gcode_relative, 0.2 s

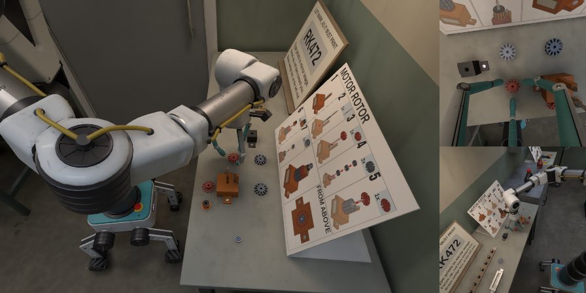R 534 -166 28, 0 0 -100, -73 -69 0, 50, tips 0 -31 200, 27 15 199, -27 16 200. Base. Camera 463 -639 610, 4 66 -75, 100 -9 -3

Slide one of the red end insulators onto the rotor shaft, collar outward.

G91 G1 X0.2 Y0.2 Z-3.5 A0.0 B0.0 C0.0 S49.8
